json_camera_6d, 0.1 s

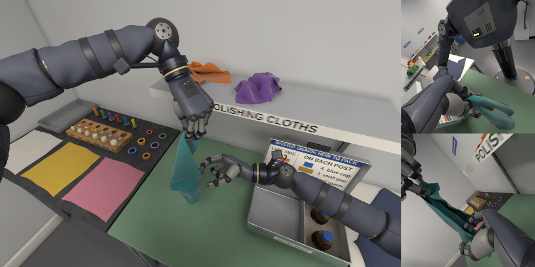R 17 128 520, -89 42 -19, -43 -61 66, 34, tips 15 22 124, 23 71 125, 6 72 126, -10 40 66, -22 39 60. L -26 4 435, 0 73 68, -65 -52 55, 0, tips 14 -44 124, 25 -47 125, 5 -49 126, -10 -43 56, -22 -42 51. Head 0 43. Camera 721, 0 -73 -68
{"right": {"position": [0.017, 0.128, 0.520], "rotation": [-0.159, -0.670, -0.725, -0.431, -0.613, 0.662], "gripper": 0.034, "thumb": [0.015, 0.022, 0.124], "index": [0.023, 0.071, 0.125], "middle": [0.006, 0.072, 0.126], "ring": [-0.010, 0.040, 0.066], "little": [-0.022, 0.039, 0.060]}, "left": {"position": [-0.026, 0.004, 0.435], "rotation": [-0.758, 0.443, -0.479, -0.652, -0.520, 0.552], "gripper": 0.000, "thumb": [0.014, -0.044, 0.124], "index": [0.025, -0.047, 0.125], "middle": [0.005, -0.049, 0.126], "ring": [-0.010, -0.043, 0.056], "little": [-0.022, -0.042, 0.051]}, "head": [0.000, 0.750]}

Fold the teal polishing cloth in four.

{"right": {"position": [0.013, 0.132, 0.516], "rotation": [-0.160, -0.671, -0.724, -0.431, -0.613, 0.663], "gripper": 0.035, "thumb": [0.015, 0.022, 0.124], "index": [0.023, 0.071, 0.125], "middle": [0.006, 0.072, 0.126], "ring": [-0.010, 0.040, 0.066], "little": [-0.021, 0.039, 0.059]}, "left": {"position": [-0.025, 0.004, 0.435], "rotation": [-0.759, 0.442, -0.478, -0.652, -0.520, 0.552], "gripper": 0.000, "thumb": [0.019, -0.070, 0.111], "index": [0.019, -0.034, 0.118], "middle": [0.005, -0.035, 0.117], "ring": [-0.010, -0.042, 0.056], "little": [-0.021, -0.042, 0.051]}, "head": [0.000, 0.750]}
